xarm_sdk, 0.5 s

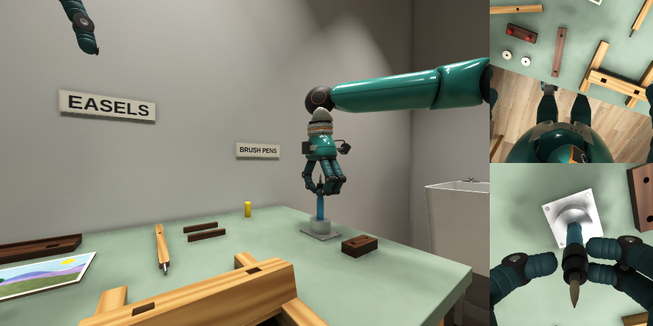R 327 -517 98, 1 0 -100, -83 55 -1, 21, tips 0 -19 129, 12 19 130, -12 18 131. L 439 -15 326, 0 0 -100, 0 -100 0, 126, tips 0 75 145, 12 -74 147, -12 -74 147. Base. Camera 157 -65 181, 69 -73 -1, -73 -69 0
right.set_servo_cartesian([327.3, -516.8, 98.0, -179.5, 0.0, -123.7])
right.set_gripper_position(140)
right.move_thumb(0.0, -19.4, 129.0)
right.move_index(11.5, 19.0, 130.4)
right.move_middle(-11.5, 18.1, 130.6)
left.set_servo_cartesian([439.0, -15.4, 325.8, 180.0, 0.0, 0.0])
left.set_gripper_position(850)
left.move_thumb(0.0, 75.1, 145.4)
left.move_index(11.5, -74.0, 146.6)
left.move_middle(-11.5, -74.0, 146.6)
base.move(0.0, 0.0, 0.0)

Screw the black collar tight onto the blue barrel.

right.set_servo_cartesian([326.3, -515.9, 98.9, -179.6, -0.5, -117.2])
right.set_gripper_position(88)
right.move_thumb(0.0, -14.9, 129.1)
right.move_index(11.5, 14.5, 130.4)
right.move_middle(-11.5, 13.6, 130.6)
left.set_servo_cartesian([439.2, -15.2, 325.5, 180.0, 0.0, 0.0])
base.move(0.1, 0.0, 0.0)
